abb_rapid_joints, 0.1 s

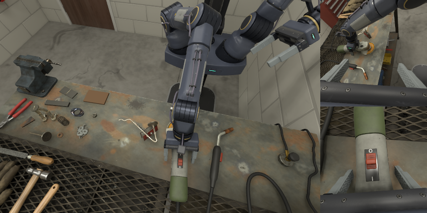R joints -36 75 -51 55 38 43 168, 712 -26 919, 43 7 -90, 16 -99 0, 92. L joints 1 -12 -3 114 31 57 71, 389 163 1189, 41 -66 -63, -90 -20 -38, 110. Torso joints 538. Camera 866 -49 1549, -49 -15 -86, -26 97 -2
T_ROB_R: MoveAbsJ [-36.4,75.4,-51.4,55.2,37.7,42.6,168.4], vmax, fine, tool0;
T_ROB_R: g_MoveTo 92.4;
T_ROB_L: MoveAbsJ [1.4,-11.7,-2.8,114.4,31.0,56.6,70.5], vmax, fine, tool0;
T_ROB_L: g_MoveTo 110.0;
Set_torso [538.2];

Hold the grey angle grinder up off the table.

T_ROB_R: MoveAbsJ [-36.3,75.5,-51.4,54.8,37.7,42.8,168.6], vmax, fine, tool0;
T_ROB_R: g_MoveTo 52.4;
